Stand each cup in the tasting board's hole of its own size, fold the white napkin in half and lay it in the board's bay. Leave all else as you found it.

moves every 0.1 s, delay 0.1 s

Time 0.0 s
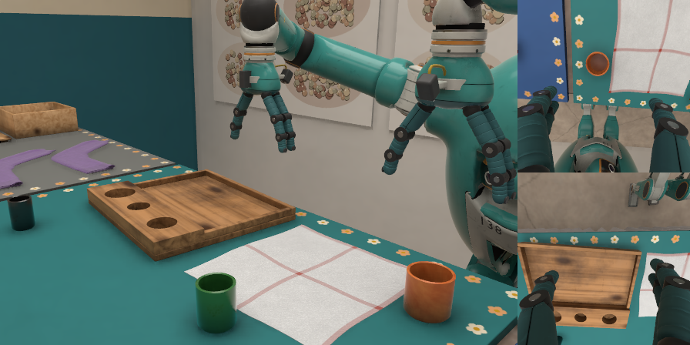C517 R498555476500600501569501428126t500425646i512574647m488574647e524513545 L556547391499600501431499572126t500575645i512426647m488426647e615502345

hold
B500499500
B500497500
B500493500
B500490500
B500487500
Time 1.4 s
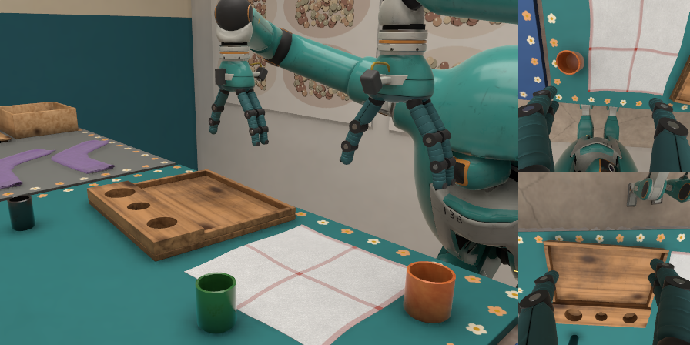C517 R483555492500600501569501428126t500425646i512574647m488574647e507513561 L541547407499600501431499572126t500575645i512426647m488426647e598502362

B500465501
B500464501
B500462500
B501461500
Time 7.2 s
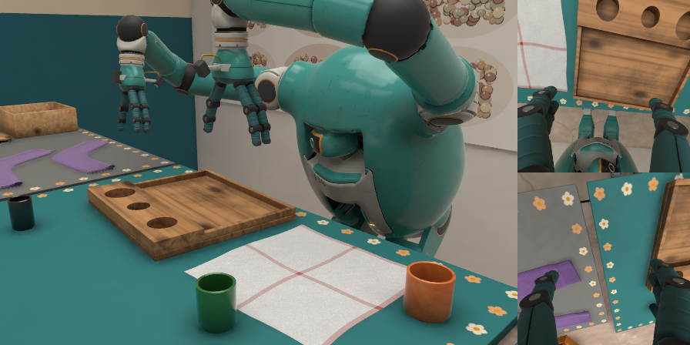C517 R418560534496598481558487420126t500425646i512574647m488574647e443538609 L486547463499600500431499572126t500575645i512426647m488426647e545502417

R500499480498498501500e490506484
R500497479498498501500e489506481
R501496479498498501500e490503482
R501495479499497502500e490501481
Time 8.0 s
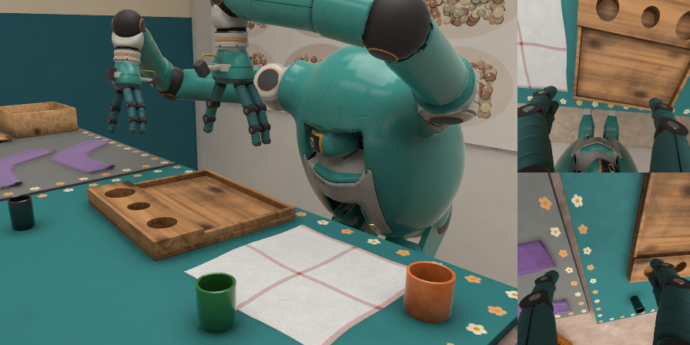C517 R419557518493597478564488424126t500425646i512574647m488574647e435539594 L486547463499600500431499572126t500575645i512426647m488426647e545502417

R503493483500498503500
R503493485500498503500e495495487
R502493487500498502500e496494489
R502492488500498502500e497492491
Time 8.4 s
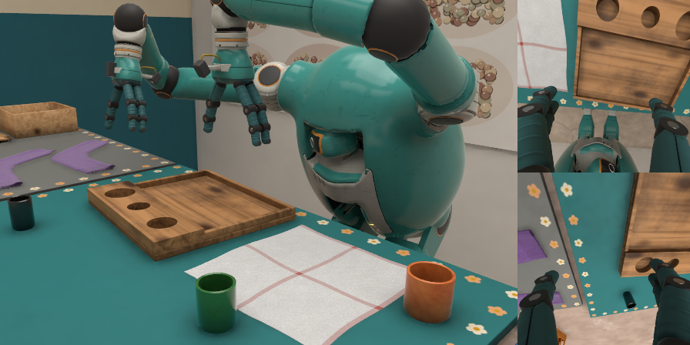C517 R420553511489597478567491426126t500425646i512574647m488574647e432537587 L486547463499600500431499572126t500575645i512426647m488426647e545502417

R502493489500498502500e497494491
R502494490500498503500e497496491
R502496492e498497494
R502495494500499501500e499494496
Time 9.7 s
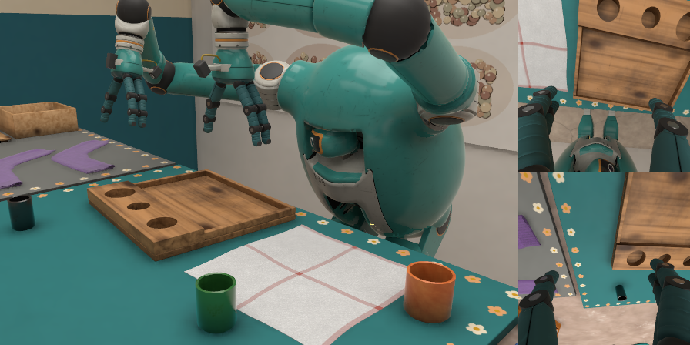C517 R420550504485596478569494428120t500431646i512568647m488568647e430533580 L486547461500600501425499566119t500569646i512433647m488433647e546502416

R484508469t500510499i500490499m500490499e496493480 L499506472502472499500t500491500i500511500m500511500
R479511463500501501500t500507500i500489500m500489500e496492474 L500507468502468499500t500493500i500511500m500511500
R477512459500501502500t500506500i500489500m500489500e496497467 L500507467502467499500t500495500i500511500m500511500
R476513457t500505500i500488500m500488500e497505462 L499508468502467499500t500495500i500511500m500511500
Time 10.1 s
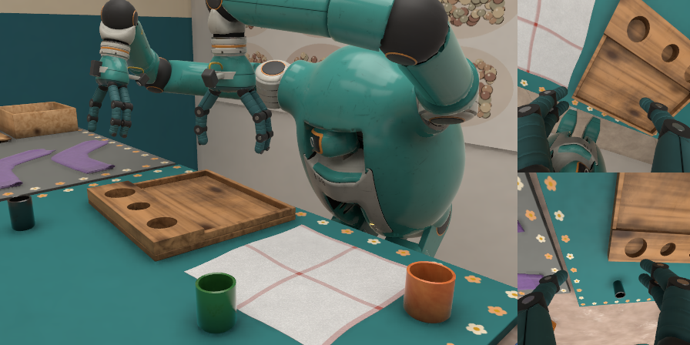C517 R413554491484596479569496427098t500441646i512556647m488556647e429530568 L486550450500600504405499532098t500559646i512445647m488445647e552503412

R477514457499500502500t500506500i500489500m500489500e498509458 L500509468502467499500t500494500i500511500m500511500
R476512458499501502500t500507500i500489500m500489500 L500506468502467500500t500492500i500511500m500511500
R477513458500501502500t500508500i500488500m500488500 L500507468502467501500t500491500i500504500m500504500
R477512457t500509500i500490500m500490500 L500506468502467501500t500491500i500505500m500505500
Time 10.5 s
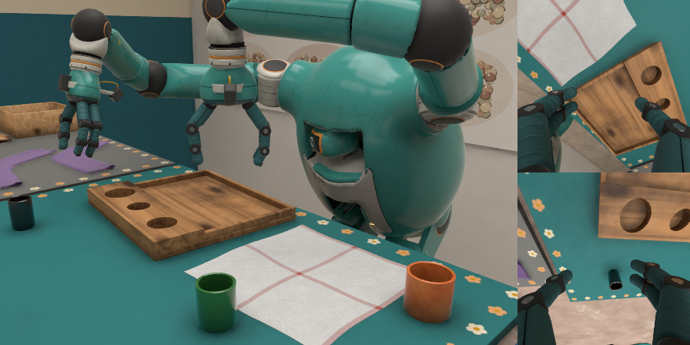C517 R403560473482596479568497427078t500448646i512543647m488543647e429533549 L486553436498600507401500483078t500552646i512457647m488457647e558505408

R477513458499500503500t500509500i500495500m500495500 L500507468502468501500t500491500
R478512461t500509500i500497500m500497500 L500507468502468501500t500503500i500501500m500501500
R481511465499501502500t500509500 L500508468502467501500t500494499i500508499m500508499
R486508474t500502499i500496499m500496499 L500507469501467502500t500498500i500501500m500501500
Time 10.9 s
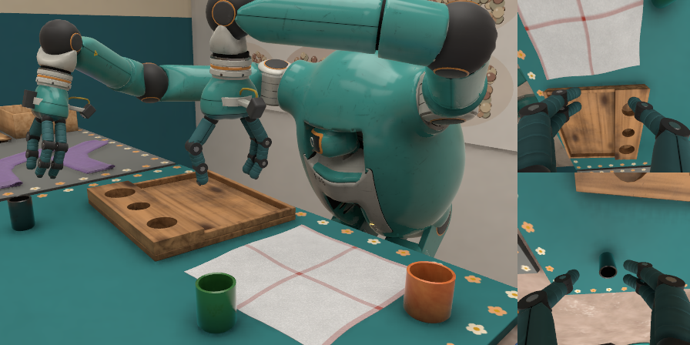C517 R394565456479595479568499427060t500458646i512536647m488536647e434532531 L486556422493599509421500439069t500546646i512460647m488460647e564507405

R491505484t500511498i500489498m500489498 L501507469501467502500e513499496
R496502493500500501500t500503500i500498500m500498500 L501507469501467503500t500497500
R499501498t500511498i500495499m500495499 L500506469501467503500
Rt500498501i500506501m500506501 L500507469500468502500
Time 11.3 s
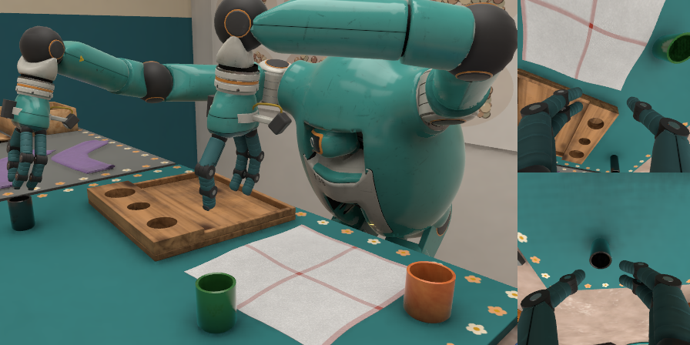C517 R390566450478595479568500427046t500466645i512530646m488530646e437531525 L486559408486599506460500408063t500541646i512461647m488461647e569508403

L500508469500468502500
Ri500505501m500505501 L499507469500467503500
L500507468499467503500
L500507469499467503500
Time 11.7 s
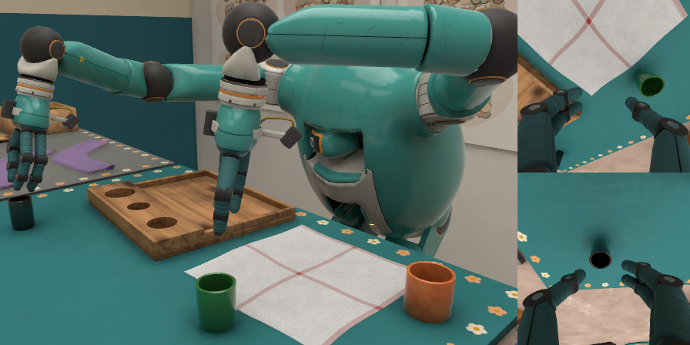C517 R390566450478595479568500427052t500465646i512534647m488534647e437531525 L485562393481598497514500401062t500540646i512461647m488461647e571509402

L500508469499467502500
L499507469499467502500e496498502
L499506472498469502500
L499504478498476502500
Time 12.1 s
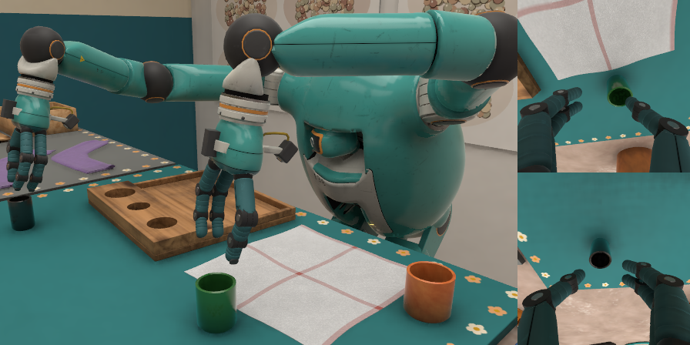C517 R390566450478595479568500427053t500464646i512534647m488534647e437531525 L485565381481597488554500416062t500540646i512461647m488461647e570509402

L500504485499484501500
L500502492499492501500
hold
hold
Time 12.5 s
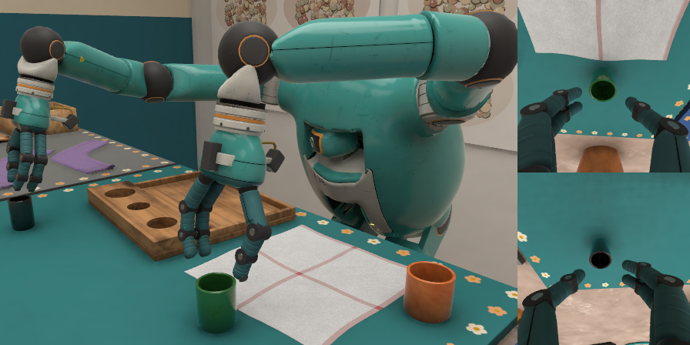C517 R390567450478595479568500427053t500464646i512534647m488534647e437531525 L485566375482597483570500429062t500540646i512461647m488461647e569509402

hold
L500500500
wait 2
L498505500
L497510500
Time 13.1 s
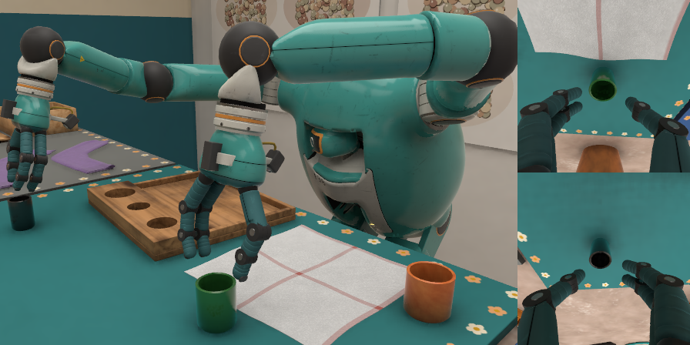C517 R390566450478595479568500427053t500464646i512534647m488534647e437531525 L485567375482597483570500428062t500540646i512461647m488461647e568510402

L497518500
L498523500t500496500i500504500m500504500
L499521500t500495500i500505500m500505500
L499514500t500495500
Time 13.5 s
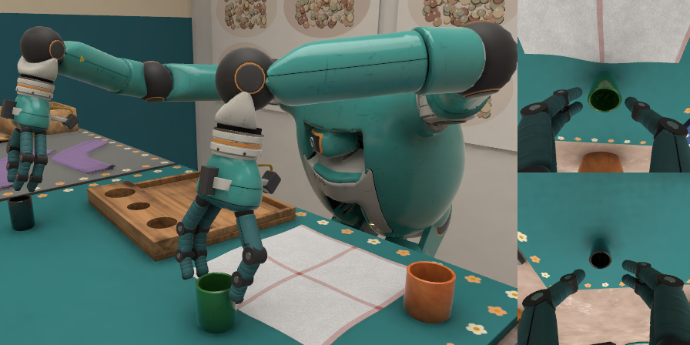C517 R390566450478595479568500427053t500464646i512534647m488534647e437531525 L484576375482597483570500428057t500537646i512464647m488463647e567513402

L500506500t500495500i500505500m500505500
L500502500t500495500i500505500m500505500
Lt500495500i500506500m500506500
L500500500t500499500i500506500m500506500
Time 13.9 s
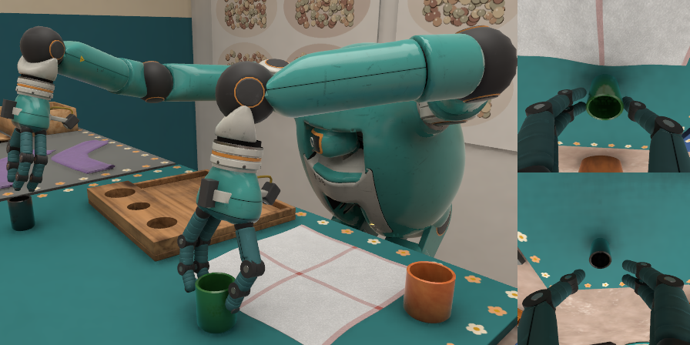C517 R390566450478595479568500427053t500464646i512534647m488534647e437531525 L484577375482597483570500428046t500532646i512469647m488469647e567514401

Li500506500m500506500
Li500501500m500506500
Lm500506500
Lt500496499i500503499m500502499
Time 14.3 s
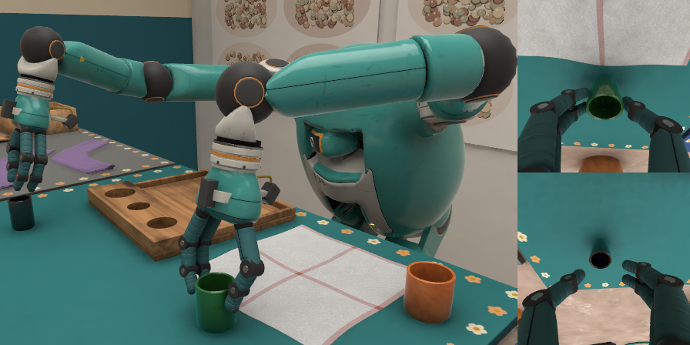C517 R390566450478595479568500427053t500464646i512534647m488534647e437531525 L484577375482597483570500428044t500533646i512471647m488474647e567514401

Lt500491498i500507498m500505498
Lt500486496i500511497m500508497
L500496500t500485496i500511497m500510497
L500489500500501500500
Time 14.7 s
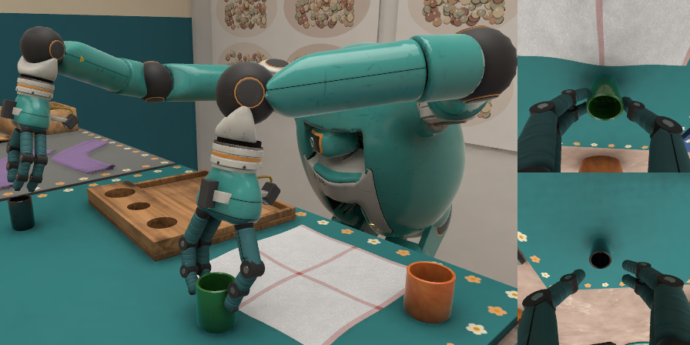C517 R390566450478595479568500427053t500464646i512534647m488534647e437531525 L484577375482597483570500428041t500531645i512473646m488474647e567514401

L498477503500503500500
L495465509500505500500
L490462521500507500500
L484469535500508500500
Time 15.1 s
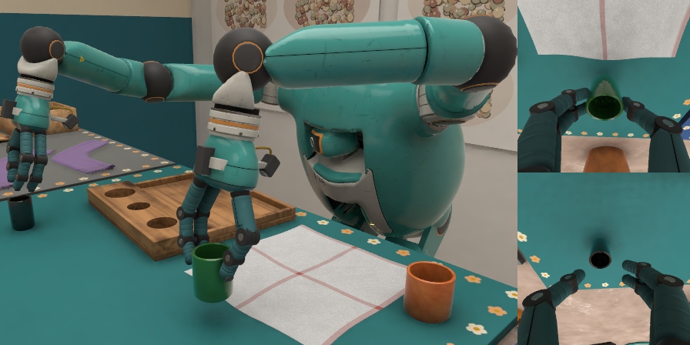C517 R390566450478595479568500427053t500464646i512534647m488534647e437531525 L482564379481597484565500424041t500531645i512473646m488475646e567509403

L480481545500508499500
L478491549500508499500e481490511
L476497551500507500500e480491512
L476500551500507500500e479493513
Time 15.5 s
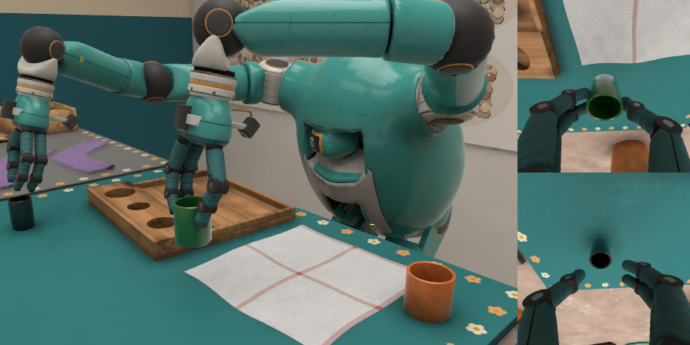C517 R390566450478595479568500427053t500464646i512534647m488534647e437531525 L471559403480597486554500416041t500531645i512473646m488475646e559504408

L477501550501507500500
L477502551501506500500
L477501549500506501500
L478500547500506501500
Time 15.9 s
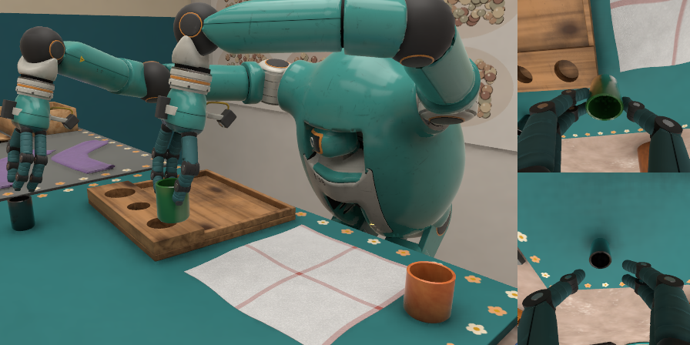C517 R390567450478595479568500427053t500464646i512534647m488534647e437531525 L462559422479597489547500412041t500531645i512473646m488475646e549503414

L483500538500505500500
L488501526500504500500
L494501514
L498500505
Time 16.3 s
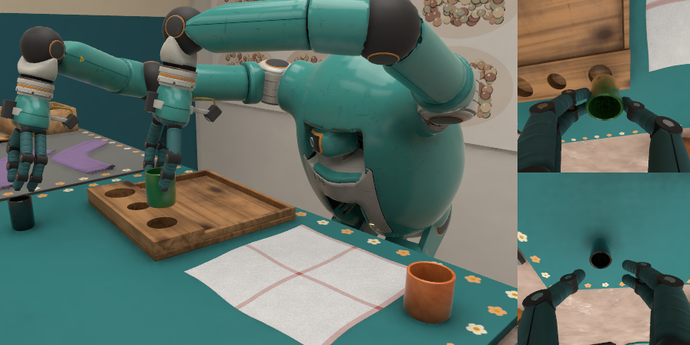C517 R390566450478595479568500427053t500464646i512534647m488534647e437531525 L457560434478597490542500409041t500531645i512473646m488475646e542503419

hold
hold
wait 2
L500505501
L499511502501500500500
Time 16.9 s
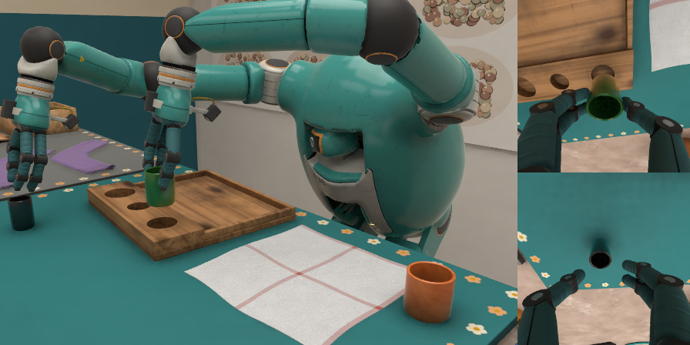C517 R390566450478595479568500427053t500464646i512534647m488534647e437531525 L457560435478597490542500409041t500531645i512473646m488475646e542503419

L499516502
L499517501
L499515501
L500513501
